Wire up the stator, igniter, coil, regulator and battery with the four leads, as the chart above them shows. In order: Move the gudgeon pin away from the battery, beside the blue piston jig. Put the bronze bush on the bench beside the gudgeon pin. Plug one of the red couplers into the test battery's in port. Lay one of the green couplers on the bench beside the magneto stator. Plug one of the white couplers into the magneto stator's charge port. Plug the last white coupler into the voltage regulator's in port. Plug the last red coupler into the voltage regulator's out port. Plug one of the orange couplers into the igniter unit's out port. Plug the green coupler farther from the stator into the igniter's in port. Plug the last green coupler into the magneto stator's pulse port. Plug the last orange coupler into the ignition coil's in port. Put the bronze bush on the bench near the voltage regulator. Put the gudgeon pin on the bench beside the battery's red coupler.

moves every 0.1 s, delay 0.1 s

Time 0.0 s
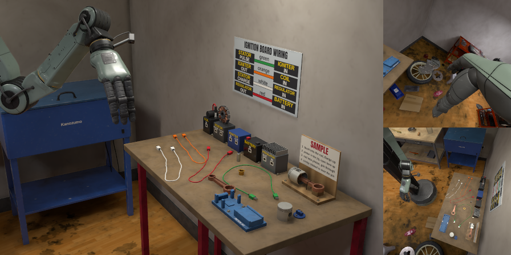C521 R454601545506600498538496408115t519487648i527625649m505626650r484626645e371602584

hold
Rm500498500
Ri497500500m500477498r500488501
Ri495500500m501448482r500451492
Ri493500499m502436455r502430465
Rm502453450r503440438
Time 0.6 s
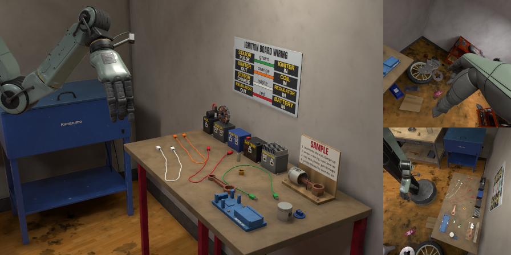C521 R454601545506600498538496408092t519487648i522623649m506573630r483576636e371602584

Rm502480464r504472445
hold
Rm500498492r500500491
Ri500501500m500500494
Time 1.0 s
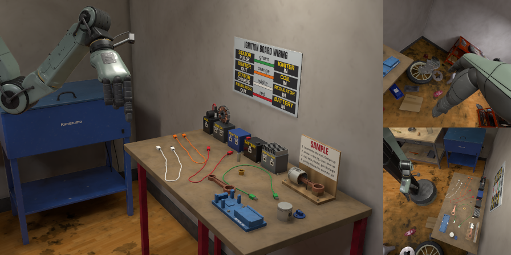C521 R454601545506600498538496408081t520487647i520621650m508552594r487548581e371602584

R499500506500498499500t500503501i500497500m500500496
R497500516500496498500t500507501i500494500
R493500531499493497500t500510501i500491500
R490501544499491496500t500511500i500490500
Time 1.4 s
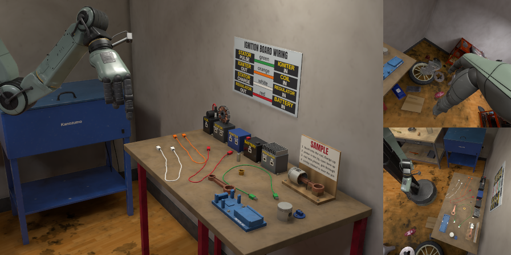C521 R453601552509600497544494410070t520494649i520614650m508553590r487548580e367604587

R490501551500490496500t500510500i500490500
R490502553500489496500t500510500i500489498
R489502552501488496500t500510500i500489492
R489502552501489495500t500510495i501490486
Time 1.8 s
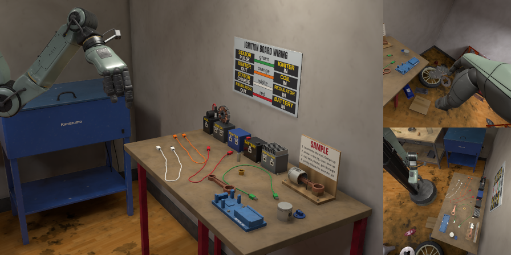C521 R449602575516599498557490419050t520507649i520599647m508553590r487548580e356608593

R489501552501489495500t501511488i502491483
R488501552502488496500t501510484i502492488
R487502552502488496500t501507487i501491495
R486502551502489496500t501507491i501491499
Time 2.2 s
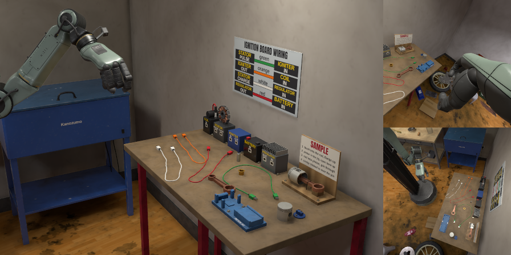C521 R443603601524597503571485431029t521521632i522585631m508553590r487548580e346610597

R484501550502489496500t501508495i501495500
R482501550502488496500t501510498i501496500
R481502550503488496500t499500501i500497499r500500499
R479502549503488496500t500506498i501489496m500500497r500500497
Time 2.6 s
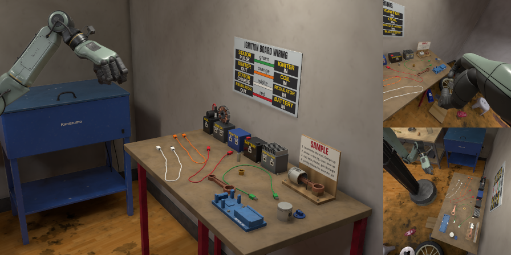C521 R437603621528595509579482442018t522529629i523580630m508552590r487548580e338611598

R477501548503488496500t500500499i499500500m501500500r500500499
R475501547503488496500t501504499i500502501m500500501r500500501
R474502546503488497500i499505502
R473502545503488497500
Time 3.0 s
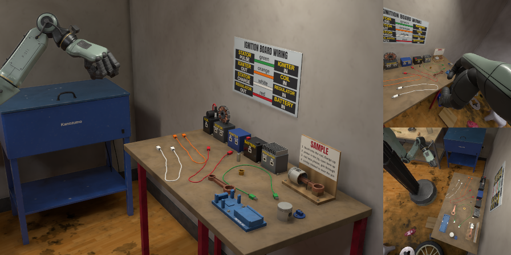C521 R425603644532593518588477458015t522532629i523580630m508552590r487548580e331612596

R472501545504488497500
R470501545504488497500
R470502544504488497500
R470502544504487497500
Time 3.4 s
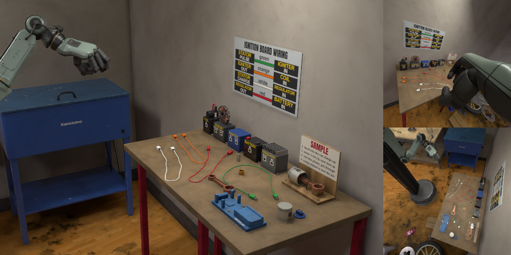C521 R413604662534590527592474471014t522533629i523580630m508552590r487548580e328612594

R470501544504487497500
R470502544504488497500
R472502541504488498500
R475501537504487498500
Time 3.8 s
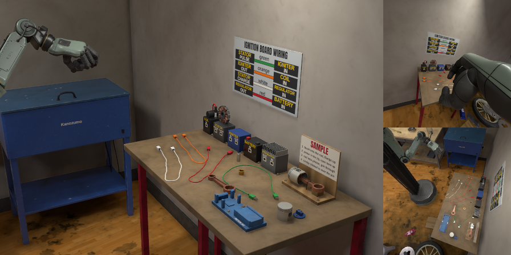C521 R399604683532587538595470489014t522533629i523580630m508552590r487548580e327612593

R480501529503489498500
R486501520503492499500
R492500512502495499500
R497500505501497500500
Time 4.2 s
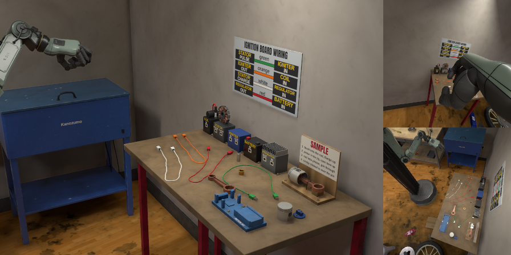C521 R394604691530585543595468497015t522533629i523580630m508552590r487548580e327612593

hold
hold
hold
B503500497
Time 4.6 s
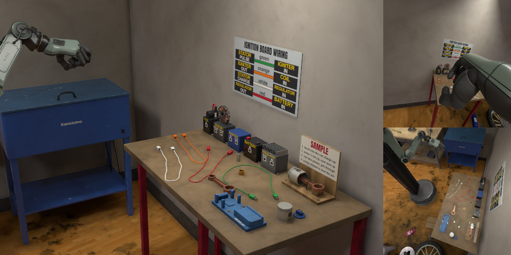C521 R393604691529585544595468498015t522533629i523580630m508552590r487548580e327612593

B509500490
R501501501 B519500479
B528499468
R504502502 B536499459
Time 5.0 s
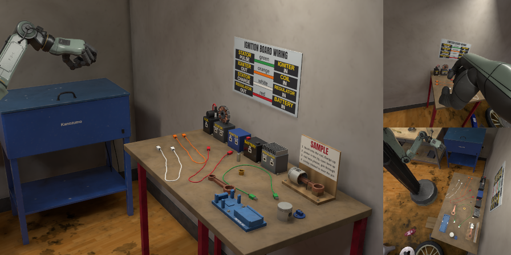C521 R405604691532585543594468493015t522533629i523580630m508552590r487548580e333612597

B543498452
R502500499500501500500 B549498446
B553497442
B555497439
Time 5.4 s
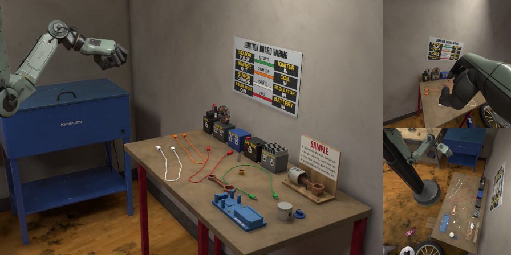C521 R439604687539585536592468477015t522533629i523580630m508552590r487548580e352612606

B556497438
B556497439
B554497441
B549497446
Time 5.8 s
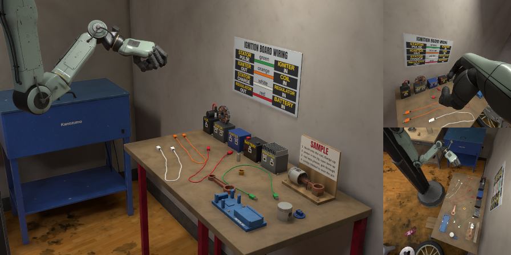C521 R482604675545585527585468458015t522533629i523580630m508552590r487548580e377612613

B543498452
B537498460
B530498468
R498499500 B521499478
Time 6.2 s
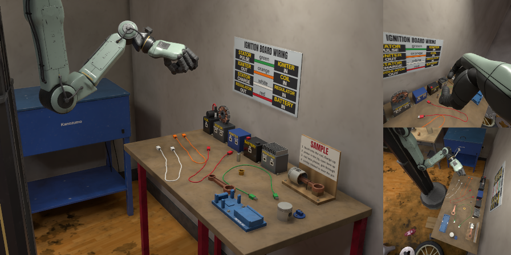C521 R504604663548585522579468448015t522533629i523580630m508552590r487548580e394612615

R498499501 B511499490
hold
hold
hold
